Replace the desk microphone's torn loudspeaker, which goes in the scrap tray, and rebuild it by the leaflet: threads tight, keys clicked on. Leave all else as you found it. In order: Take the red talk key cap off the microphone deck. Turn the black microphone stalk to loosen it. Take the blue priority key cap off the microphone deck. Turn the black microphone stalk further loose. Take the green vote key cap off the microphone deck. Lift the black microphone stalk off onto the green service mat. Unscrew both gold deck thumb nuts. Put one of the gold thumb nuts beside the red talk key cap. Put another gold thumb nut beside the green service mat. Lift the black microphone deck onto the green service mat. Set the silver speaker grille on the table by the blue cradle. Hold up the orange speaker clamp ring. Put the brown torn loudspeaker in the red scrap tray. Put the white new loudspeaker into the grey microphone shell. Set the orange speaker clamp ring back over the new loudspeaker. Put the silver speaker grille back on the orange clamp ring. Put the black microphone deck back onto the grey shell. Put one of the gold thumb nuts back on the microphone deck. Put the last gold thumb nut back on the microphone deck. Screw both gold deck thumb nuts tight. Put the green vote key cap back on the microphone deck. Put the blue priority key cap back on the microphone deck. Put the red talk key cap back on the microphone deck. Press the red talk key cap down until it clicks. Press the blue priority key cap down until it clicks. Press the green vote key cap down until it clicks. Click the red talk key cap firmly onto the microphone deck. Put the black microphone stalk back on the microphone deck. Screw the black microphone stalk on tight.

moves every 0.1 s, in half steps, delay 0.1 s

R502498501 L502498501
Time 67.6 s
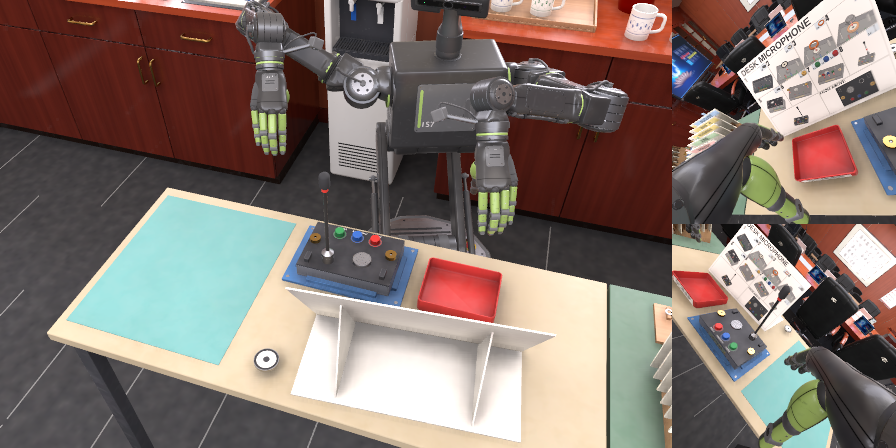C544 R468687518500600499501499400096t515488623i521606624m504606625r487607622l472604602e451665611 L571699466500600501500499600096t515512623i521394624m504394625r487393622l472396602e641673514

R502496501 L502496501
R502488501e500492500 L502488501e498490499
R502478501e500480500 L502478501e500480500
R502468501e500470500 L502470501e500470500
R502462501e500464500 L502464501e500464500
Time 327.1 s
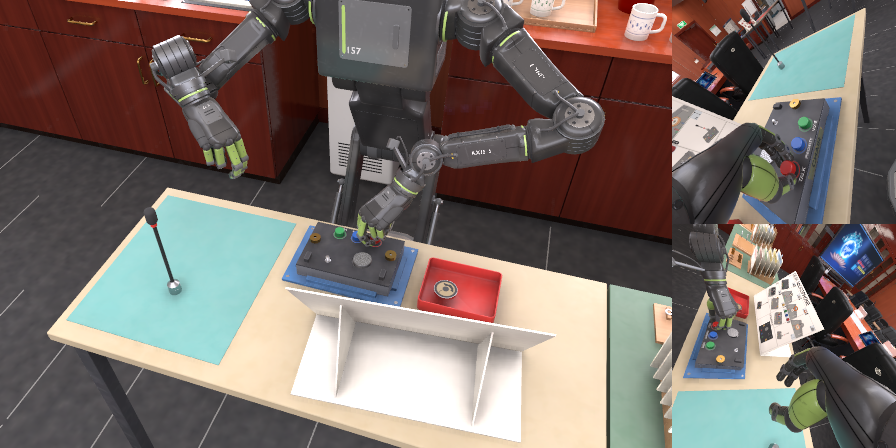C544 R446677477500600501565500424031t515524624i524570625m506570625r490540566l479540559e418677548 L520731481500600501590500543013t515468624i524439625m506440625r490459557l478459551e617664487

hold
L502496501t502486496i498508498m500506498r499499499l500499500
L500494500t501487496i498507498
L499492502t501488497m500505499
L500490504t501489497
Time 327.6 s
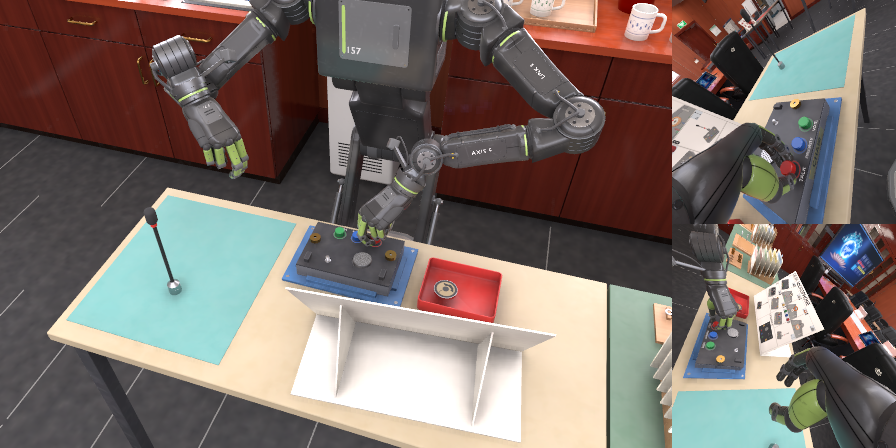C544 R446677477500600501565500424031t515524624i524570625m506570625r490540566l479540559e418677548 L521731481500600501590500543014t515468624i524439625m506440625r490457556l478458551e617664487

L501492503t501490497i499507498
Li499506498m500505498
hold
Lm500504498
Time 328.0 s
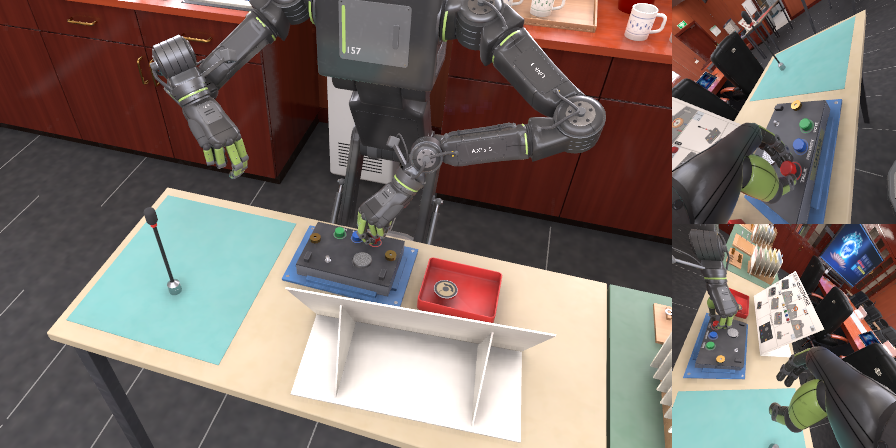C544 R447677477500600501565500424031t515524624i524570625m506570625r490540566l479540559e418677548 L520730481500600501590500543014t515469624i523439625m506440626r489457556l478458551e617663487

Lt501490497
hold
hold
L499502502
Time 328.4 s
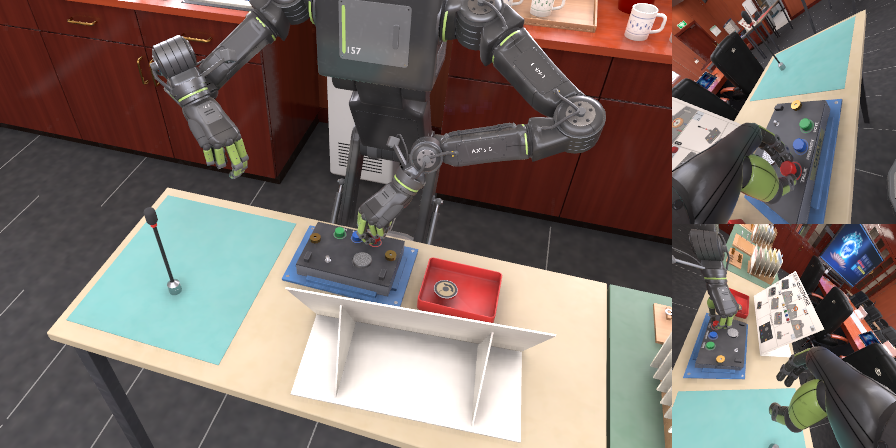C544 R446677477500600501565500424031t515524624i524570625m506570625r490540566l479540559e418677548 L520730481500600501590500543014t515469624i523439625m506440625r489457556l478458551e617663487

L498504504
L501506503
L501506503
L502506501
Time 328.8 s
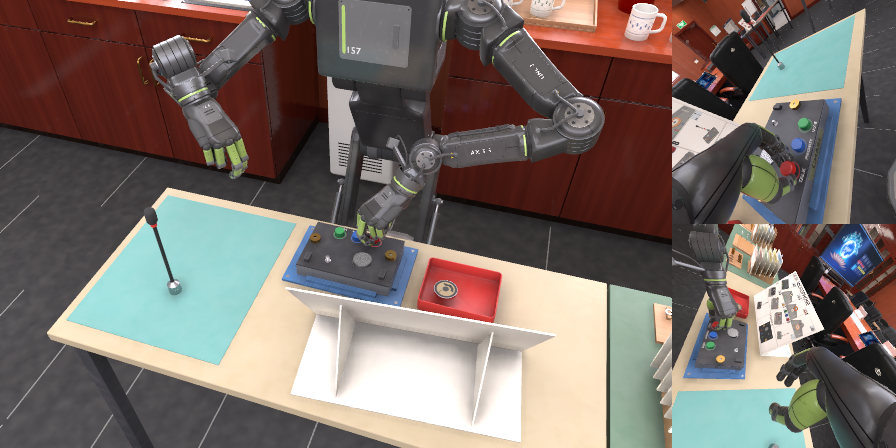C544 R446677477500600501565500424031t515524624i524570625m506570625r490540566l479540559e418677548 L520731481500600501590500543014t515469624i523439625m506440625r489457556l478458551e617664487

L501504503
L501502503
hold
hold
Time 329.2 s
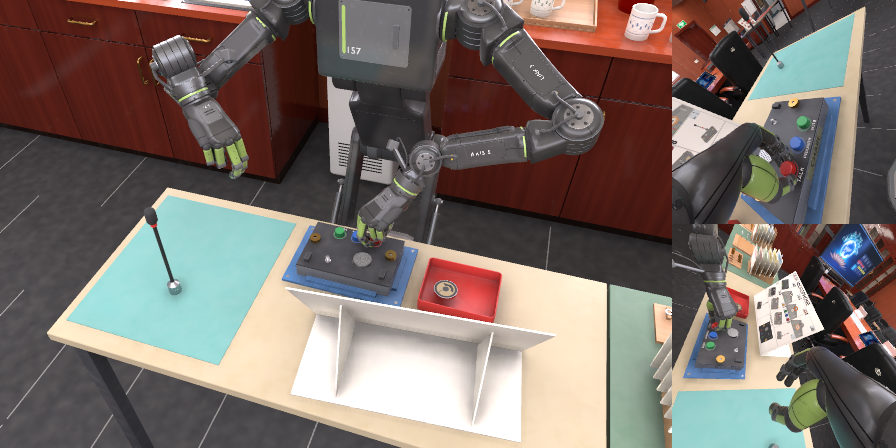C544 R446677477500600501565500424031t515524624i524570625m506570625r490540566l479540559e418677548 L520732481500600501590500543014t515469624i523439625m506440625r489457556l478458551e617665487

L499500502t500493498i500504499m500503499
Lt500497500i500501500m500501500
L501500503t500501500i500499500m500499500
Lt500503500i500496500m500497500
Lt500505500i500495500m500495500
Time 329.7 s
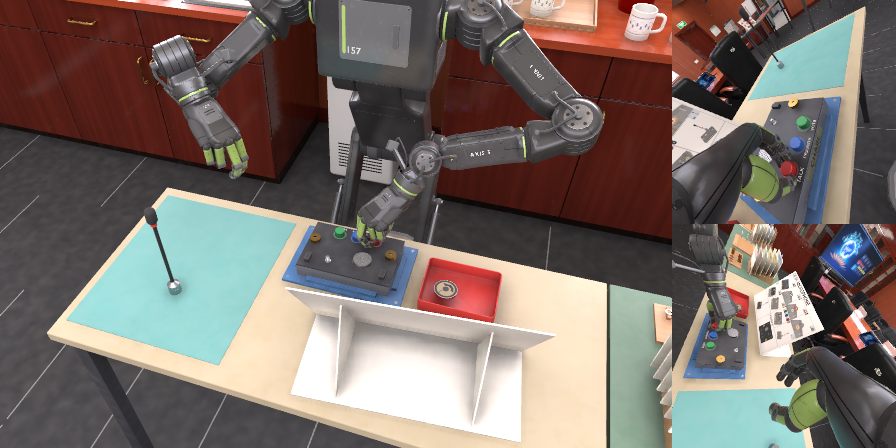C544 R447677477500600501565500424031t515524624i524570625m506570625r490540566l479540559e418677548 L520732481500600501590500543017t515470624i524438626m506439626r489457556l478458551e617665487

Lt500507500i500491500m500491500r500502504l501502503
Lt501508500i500494500m500493500r500501504l500501503
Li500495500r500502507l501502505
L502496501t501504500i500497500l500501503
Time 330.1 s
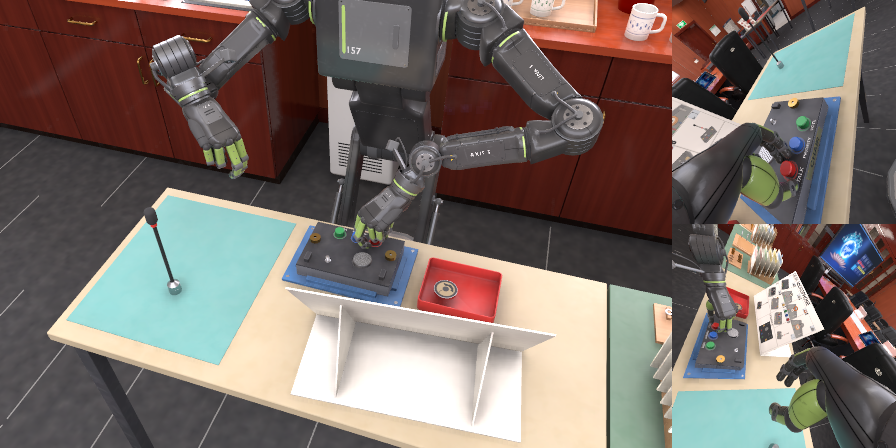C544 R446677477500600501565500424031t515524624i524570625m506570625r490540566l479540559e418677548 L520732481500600501590500543031t515477624i524431625m506431625r490459559l478459554e617665487

L502484501m501499500r500500504l500500502
L498472499500496500500t500498500i500499500m501500500r500500502l500500502
L494468493500484500500t500496500i500502500r500500502
L491472487500468500500m500501500
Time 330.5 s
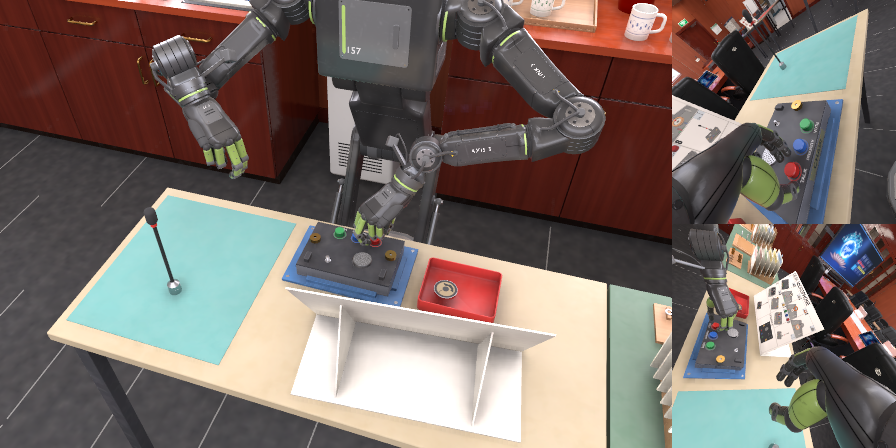C544 R447677477500600501565500424031t515524624i524570625m506570625r490540566l479540559e418677548 L520729481500600501589500546034t516479624i524429625m507430625r490459564l478460557e617664487

L486486482500452500500r500500502l501500502e469518490
L485498480500448500500e457524488
L490508484498460499500
L495512491498476499500l500501501
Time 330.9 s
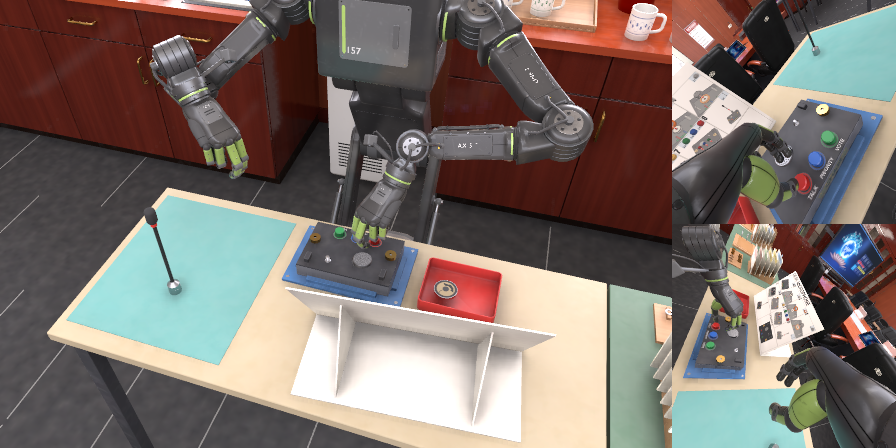C544 R446677477500600501565500424031t515524624i524570625m506570625r490540566l479540559e418677548 L517727476500600502569499572030t516476624i524431625m507431625r490459566l479460559e612667485

L498510499
L500510500500498500500
L502510501
L502512501
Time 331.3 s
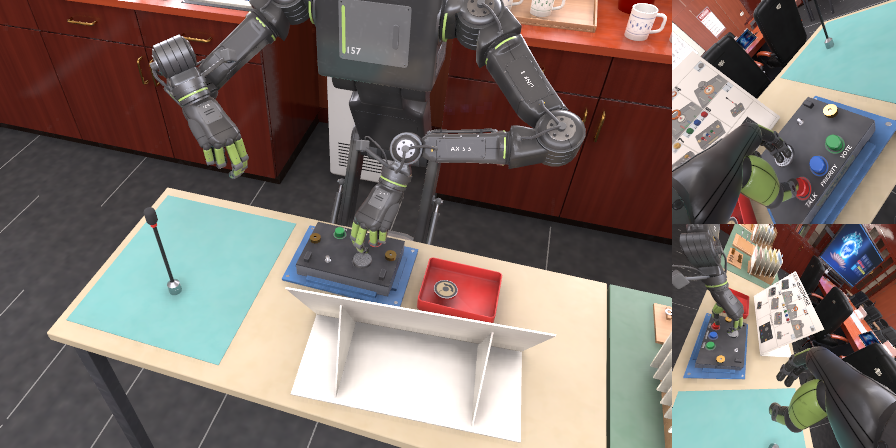C544 R446677477500600501565500424031t515524624i524570625m506570625r490540566l479540559e418677548 L516729475500600501563499577030t515476624i524431625m507431625r490459566l478461560e609670485

Lt499499500
L502508501
L504498502t500498501
L504486502
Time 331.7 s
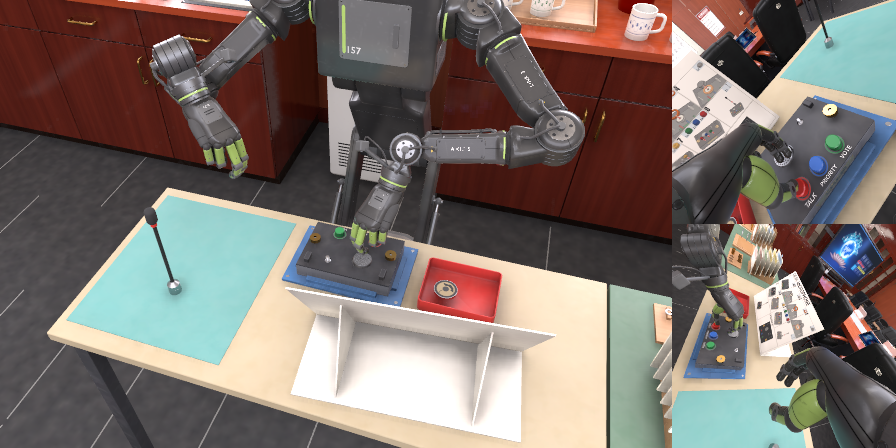C544 R446677477500600501565500424031t515524624i524570625m506570625r490540566l479540559e418677548 L516729475500600502563499577031t515477624i524431625m507431625r490459566l478461560e609670485

L501476503
L501474503
Lt500501499
hold
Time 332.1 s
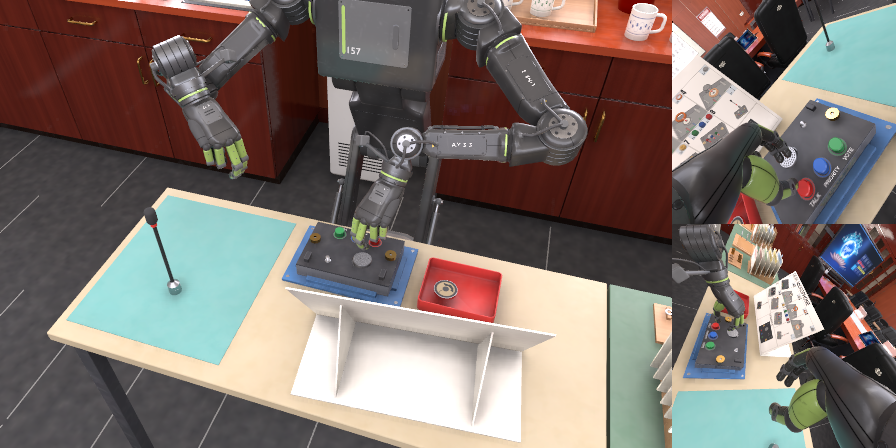C544 R446677477500600501565500424031t515524624i524570625m506570625r490540566l479540559e418677548 L517725475500600501564499577029t515475625i524431625m507431625r490459566l478461560e609668485

L501498503
hold
hold
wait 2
R486498493500502500500 L511498496
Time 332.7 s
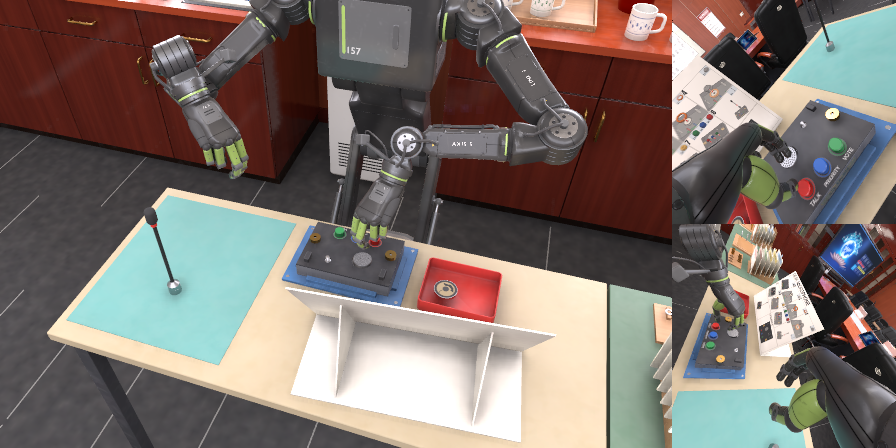C544 R446677477500600501565500424031t515524624i524570625m506570625r490540566l479540559e418677548 L517725475500600501564499577030t515476624i524431625m507431625r490459566l478461560e609668485

R467498485500506500500 L524498487
R445496472500512500500 L536498480
R424496460500516500500t500501500i500501500 L542500476m500499500
R410498453500518500500t500505499i499499500m500498499r500500499 L542506476
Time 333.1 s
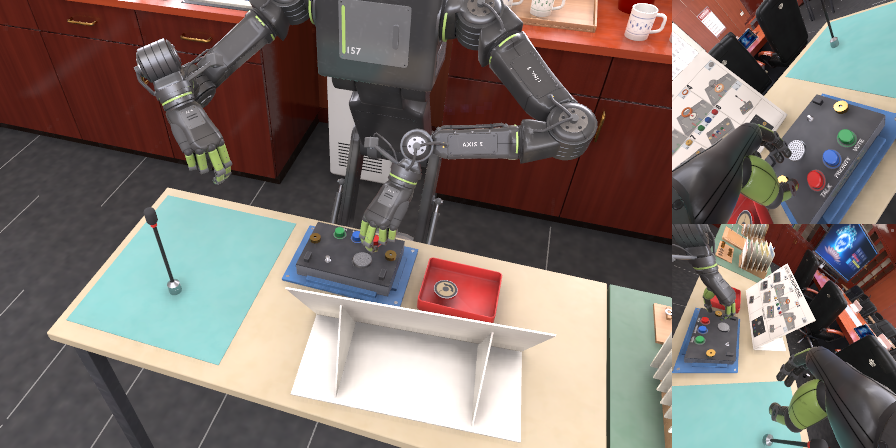C544 R437677472501600501560501420031t515524624i524570625m506570625r490540566l479540559e417675548 L522725472500600501564499577030t515476624i524431625m507431625r490459566l478461560e614667486

R404500450499520502500t499500500i500501500m501500500r500500499 L534516480
R406504451499520502500t500504500i500498500m500498500 L520524492e508498506
R416510458499516502500t500508498i500496499m500496499r500500497l500500498 L507528499
R436514467499512502500t501512497i499494499m499494498 L500524500
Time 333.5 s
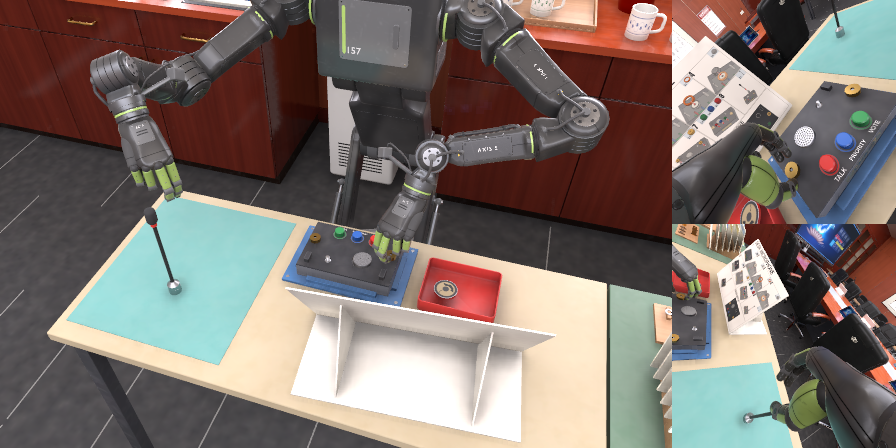C544 R416678461501600502548501412027t515527624i524569625m506569625r490540566l479540559e416667544 L528729468500600501563499577030t515476624i524431625m507430625r490459566l478461560e620665489

R459514479497510501500t500496501i500500501m500501501r500500501l500499501 L501518503
R482508491r500500502l500500502 L501508503
R496502500 L503502504i500499500
Ri500501500r500500501l500500501
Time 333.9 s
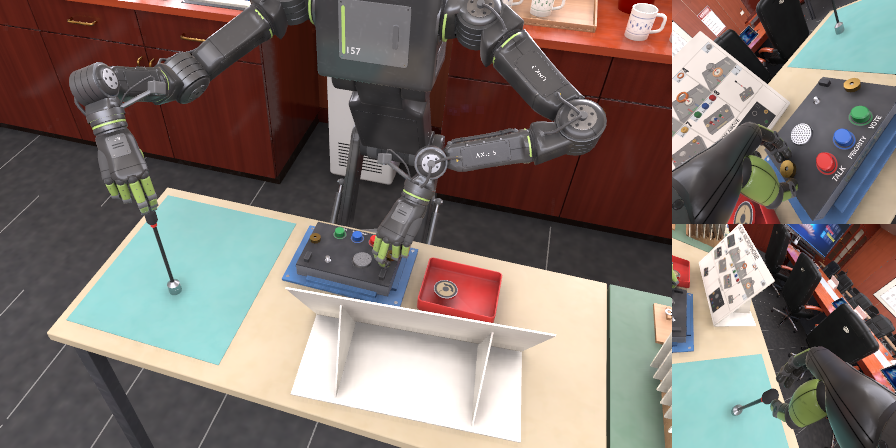C544 R408681457501600501543501410027t515527624i524568626m506568626r490540565l479539559e416664541 L528732468500600501564500577030t515476624i523431625m507430625r490459566l478461560e620667490

Rt500499500
Lt500501501
hold
R502496501 Lm499500500
R504496500
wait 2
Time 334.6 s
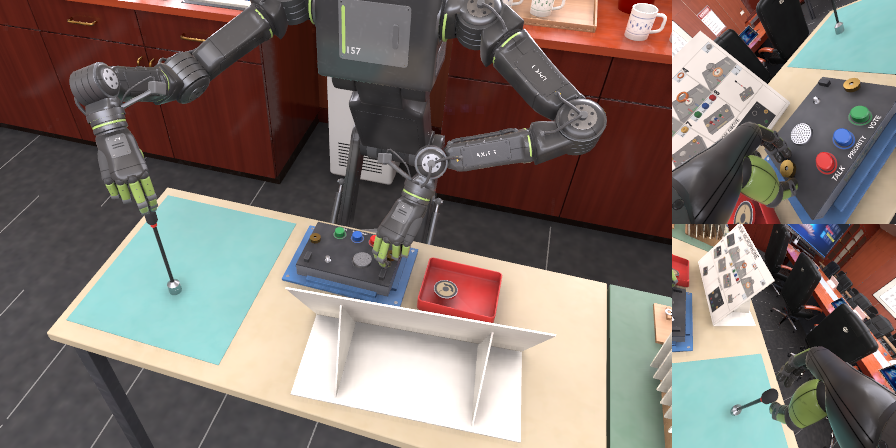C544 R409681457501600501543500410029t515525625i524569626m506568626r490540566l478539560e416664541 L528732468500600501564499577030t515475624i524430625m506430625r490459566l478461560e620666490

Lt501502500m501500500
hold
R501502503
R501510503
R501520503 Lt500502501
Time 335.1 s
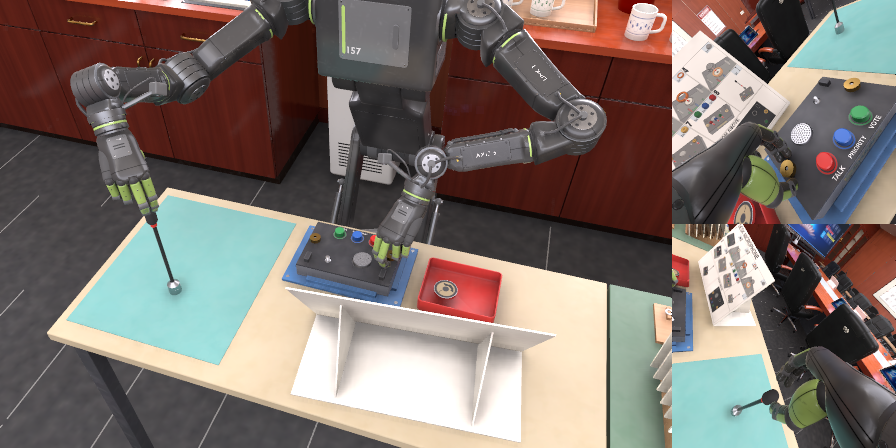C544 R409682457500600501543501410029t515525625i524569626m506568626r490540566l478539560e416664541 L528732468500600501564499577030t515476624i524430625m507430625r490459566l478461560e619666490

R501528503
R501530503
R501524503 Lt500503500
R502514501t500506500i500494500m500494500
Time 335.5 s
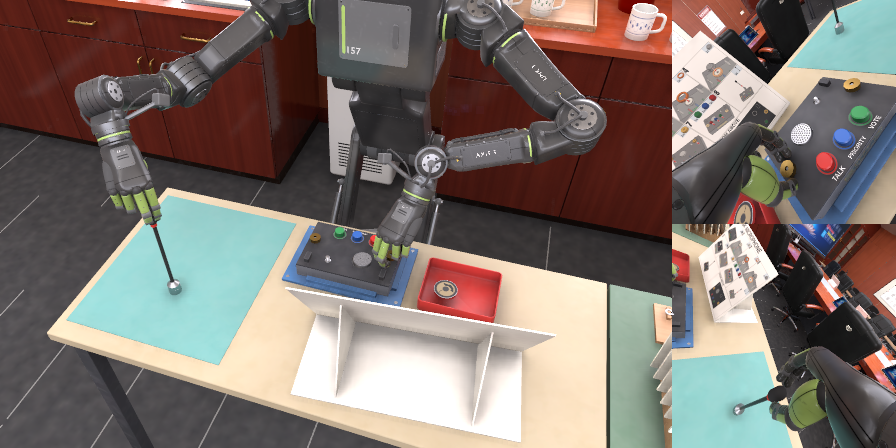C544 R409688457500600501543501410029t515525625i524569626m506569626r490540566l478539560e417667542 L528732468500600501564499577030t515476625i524430625m507430625r490459566l478461560e619666490

R502504501
Rt500506500i500494500m500494500
R501500503t500505500i500494500m500494500
Rt500505500i500494500m500494500
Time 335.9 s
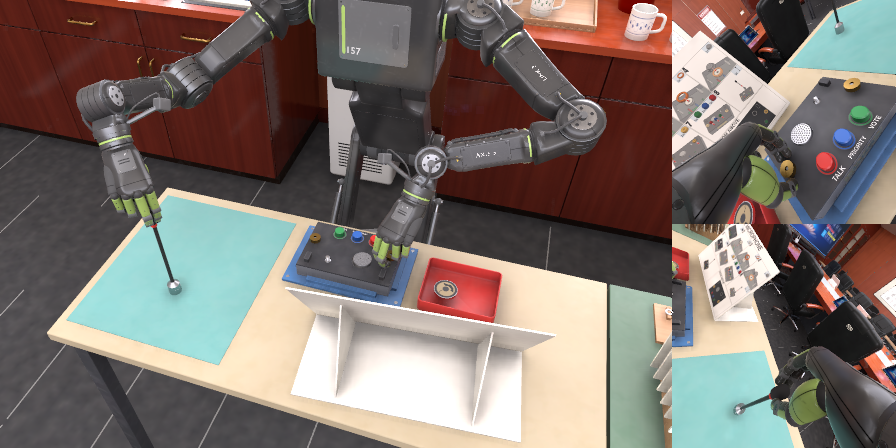C544 R409690457500600501543501410017t515530625i524563626m506563626r490540566l478539560e417668543 L528732468500600501564499577031t515476624i524430625m507430625r490459566l478461560e619667490

R501498503t500500499i500496499m500499499 Lt501503501
Rt500508498m500497498r500500499l501500499
Rt501516495i499495498m500494497r500500497l501500497
R502496501t502518495i499494498m500493497
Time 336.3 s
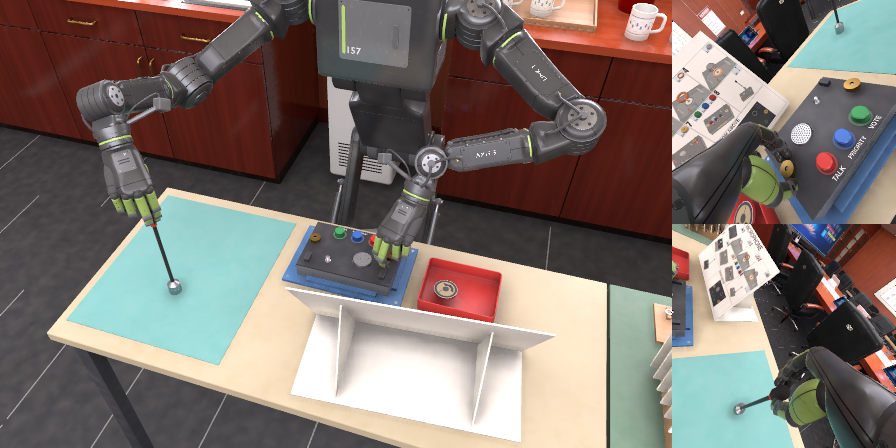C544 R409690457500600501543501410015t515530625i524560626m506561626r490540566l479539560e417668543 L528732468500600501564499577031t515476625i524430625m507430625r490459566l478461560e619667490

R502490501t501514496i499495498r500500497l501500497
R501482503t501513496r500500497l501500497
R503472504m499493497
R503464504r500500497l500500498
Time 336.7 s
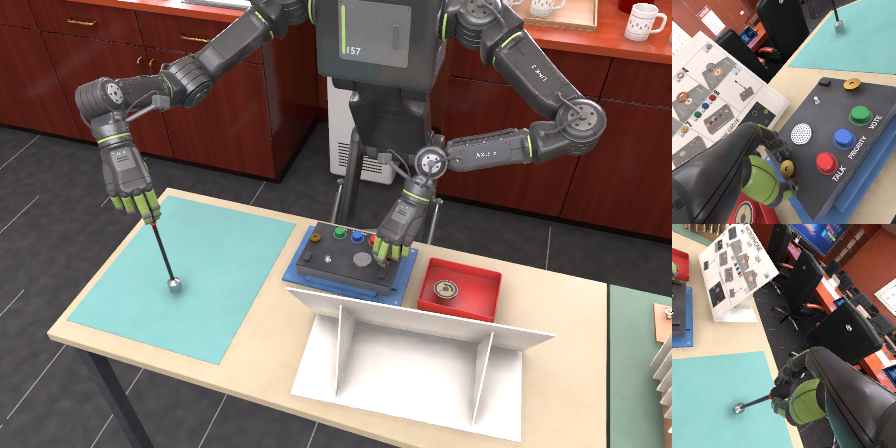C544 R409688457500600501543501410014t515532625i524560625m507561626r490540562l479539556e417667543 L528732468500600501564499577031t515476625i524430625m507430625r490459566l478461560e619666490

R502464501i499494498r500500497l500500498
R502470501
R502480501r500501498l500501498 Lt500503500
Rt502514496i498493498m500492497r500501498
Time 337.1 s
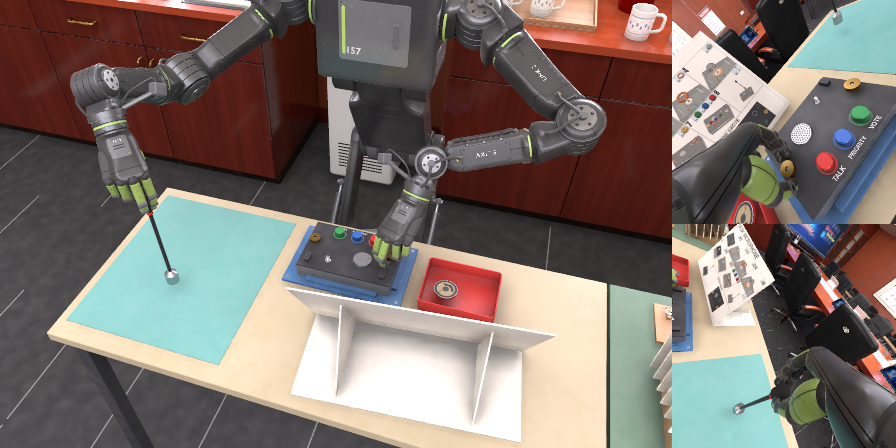C544 R409681457500600501543500410014t515532624i524560625m506561626r490540559l479539553e416664541 L528732468500600501564499577031t515476625i524430625m507430625r490459566l478461560e619666490

R501496503
Rr499501499l500501499
hold
R509490504500496500500
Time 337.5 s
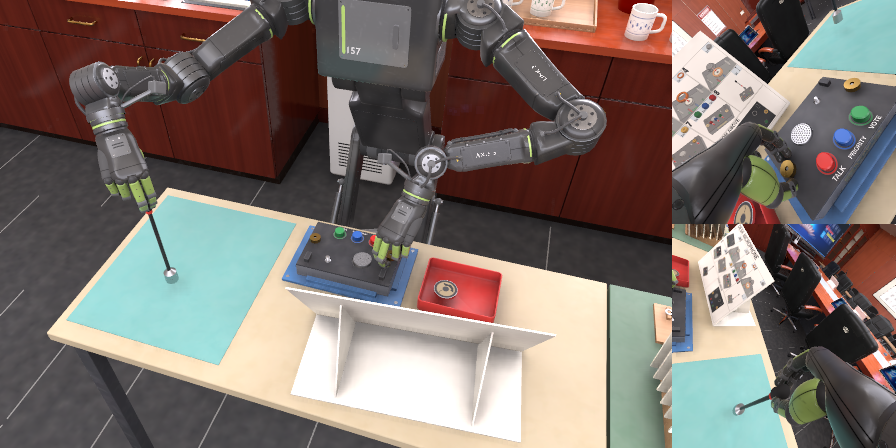C544 R409681457501600501543501410014t516532625i524560625m506561626r490541557l479541552e416664541 L528732468500600501564499577031t515476624i524430625m507430625r490459566l478461560e619667490

R522478506500490500500t501514496r500502499l500501499
R541464506500482500500
R565456508500472500500
R588462511500460500500
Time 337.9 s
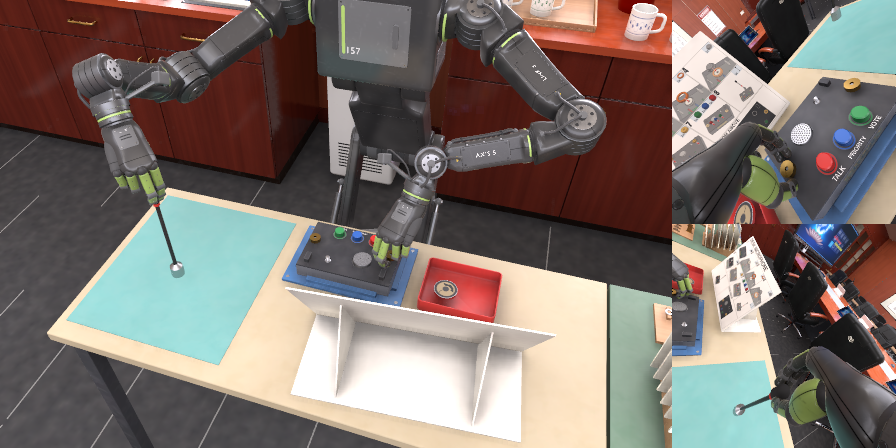C544 R415676458501600501552500415014t516532625i524560625m506561626r490543556l478542551e417662540 L528732468500600501564499577031t515476624i523430625m507430625r490459566l478461560e620667490

R607476513500452500500
R618490516500446500500t501516495 Li500501500
R629496517500440500500t501517494i499492497m499491496e532502469
R634498517500438500500t501518494e530492470
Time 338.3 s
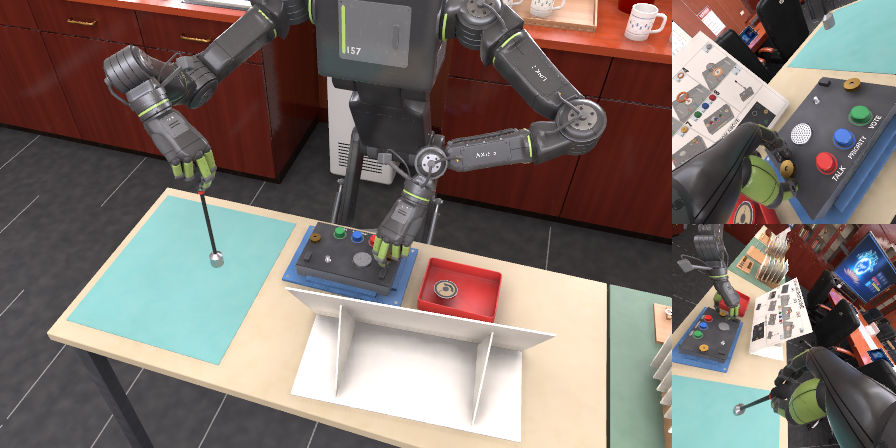C544 R438672460500600500580500440014t516532625i524560625m506561626r490543556l478542551e422663534 L528732468500600501564499577031t515476624i524430625m507430625r490459566l478461560e619667490

R637498519501436498500t501517494e531482466 Li501500500
R635498519503438499500m500491496e535474463
R631498518501440498500e541470460
R620498517501444498500e548472459
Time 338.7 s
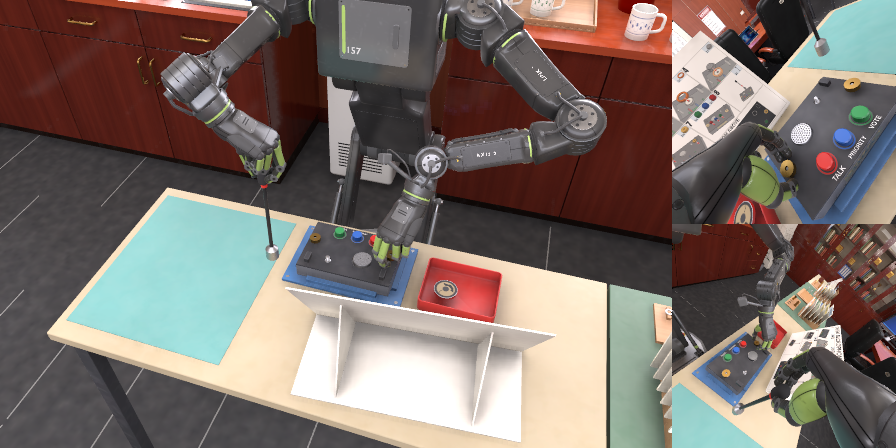C544 R468671463499600501599501483013t516532624i524560625m506561626r490543556l478542551e429659527 L528732468500600501564499577031t515476624i524430625m507430625r490459566l478461560e619666490

R608498516501450498500e548472463 Li499500500
R589500513501460498500e541470471 Lt500502501
R566504511501470498500e533476478 L501502503
R540508508500480500500e522484486
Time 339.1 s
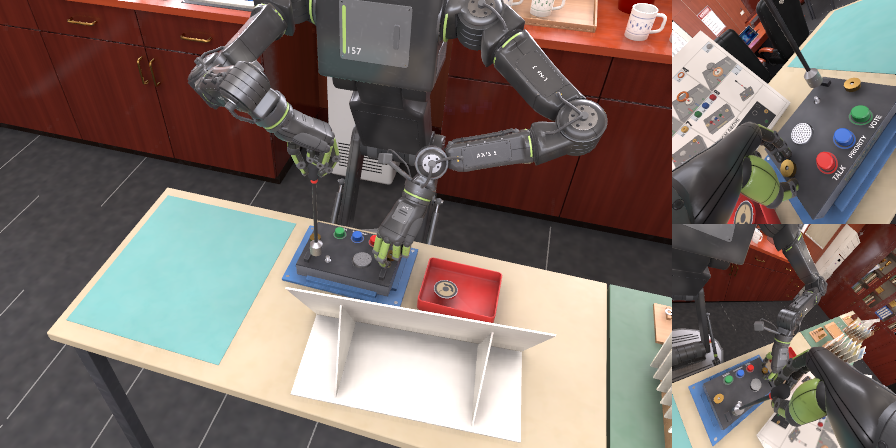C544 R490672466500600501598500518013t516532624i524560625m506561626r490543556l478542551e438653520 L528732468500600501564499577031t516476624i524430625m507430625r490459566l478461560e619666490

R520512505498490499500e507492494
R505510503e500500500 Lt499502500
R498504504501500498500
hold
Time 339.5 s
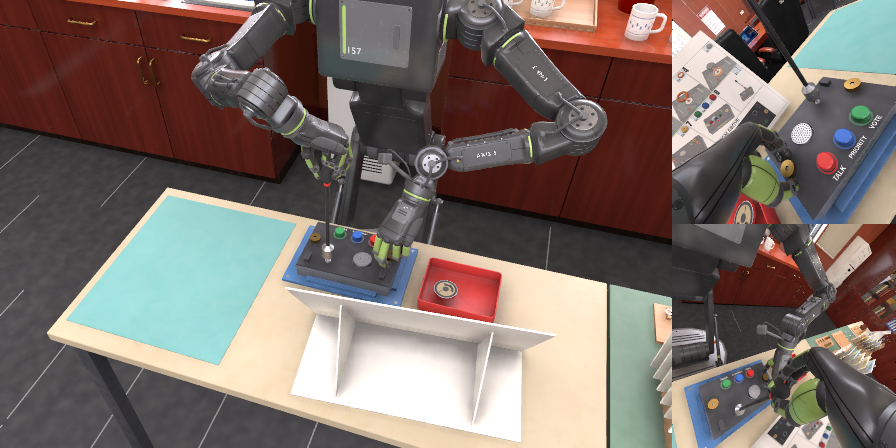C544 R494674466500600501597500525013t516532624i524560625m506561626r490543556l478542551e441651518 L528732468500600501564499577031t515477625i523430625m507430625r490459566l478461560e619666489

hold
hold
hold
hold
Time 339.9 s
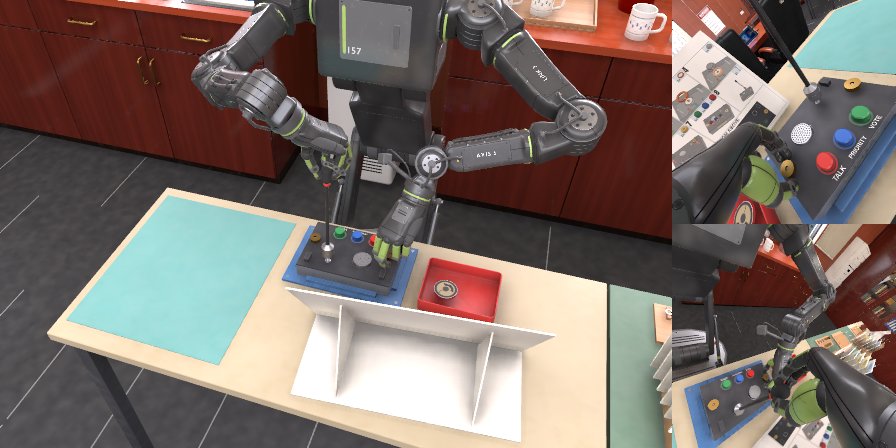C544 R494674466500600501597499525013t516532624i524560625m506561626r490543556l478542551e441651518 L528732468500600501564499577031t515477624i523430625m507430625r490459566l478461560e619666490

hold
Lt499501500
hold
hold
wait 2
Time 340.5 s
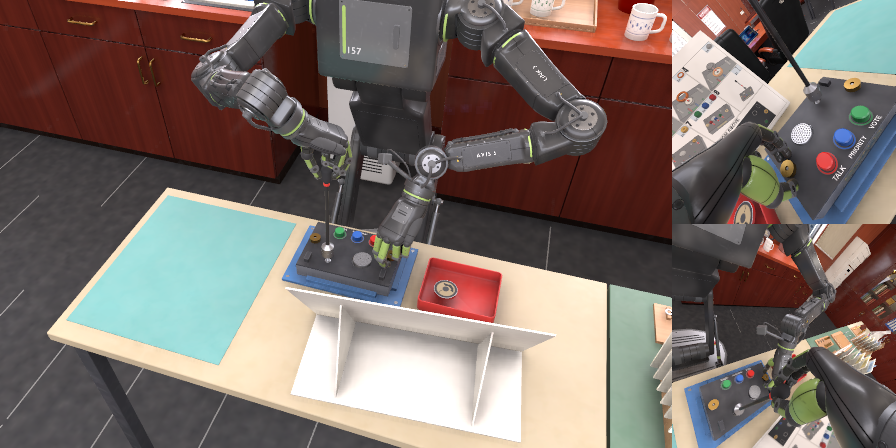C544 R494674466500600501597499525013t516532624i524560625m506561626r490543556l478542551e441651518 L528732468500600501564499577031t515477624i523430625m507430625r490459566l478461560e619666490

R496498503
hold
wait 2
R499500502e498492499
R499504502e496490500 Lt498500500
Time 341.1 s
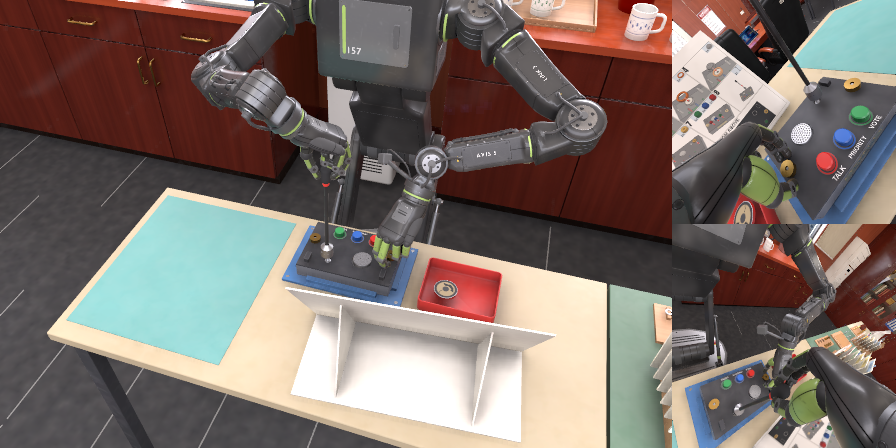C544 R494674466500600501597499525013t516532624i524560625m506561626r490543556l478542551e441651518 L528732468500600501564499577031t515477624i523430625m507430625r490459566l478461560e619667490

R497504501e495490502
R499504502e497494501
R498504504t500517495
R500506504
